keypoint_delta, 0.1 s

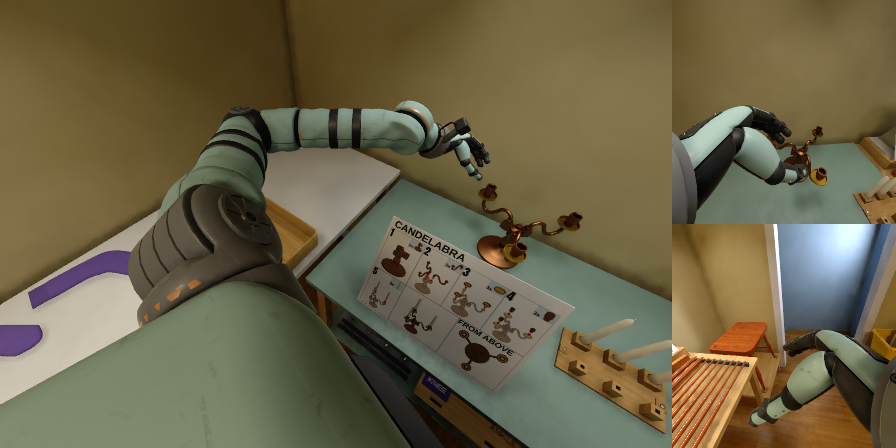R 645 451 -482, 56 67 49, 65 0 -76, 81, tips 13 -10 103, 20 89 104, 6 90 106. L 300 347 441, 69 61 -39, -49 0 -87, 41, tips 13 -12 104, 20 -66 105, 5 -66 105. Base. Head 54 50. Camera 787, 0 77 64, 100 1 0

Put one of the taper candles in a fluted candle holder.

R499499500500501500500501500t500500500i500500500m500500500 L499500500502500504498499496t500500500m500500500 B500500507 E500500
